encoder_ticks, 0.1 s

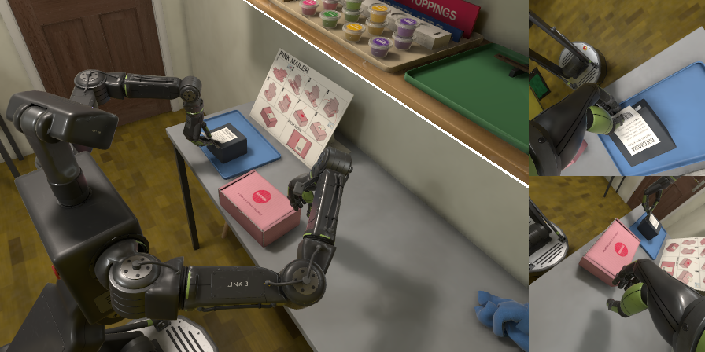R joints 79 35 -60 77 97 -94 -52, 525 -169 945, 2 -17 -99, -5 98 -17, 30, tips 15 25 125, 21 69 125, 4 70 126, -12 70 122, -27 72 109. L joints 102 57 -104 95 94 -84 -145, 518 329 900, 64 -2 -77, 77 -4 64, 0, tips 16 -40 124, 21 -53 125, 4 -52 125, -13 -48 122, -28 -50 109. Torso joints 344. Base. Camera -25 -697 1775, 45 58 -68, 79 -62 0
2943,2452,1369,2929,3151,984,1460,30,15,25,125,21,69,125,4,70,126,-12,70,122,-27,72,109,3213,2696,866,3131,3123,1093,395,0,16,-40,124,21,-53,125,4,-52,125,-13,-48,122,-28,-50,109,344,0,0,2048

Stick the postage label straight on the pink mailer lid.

2943,2452,1369,2929,3151,984,1460,30,15,25,125,21,69,125,5,69,125,-13,70,122,-27,72,109,3227,2683,879,3108,3135,1068,385,0,16,-46,122,20,-50,124,4,-50,124,-13,-49,122,-28,-51,109,344,0,0,2048
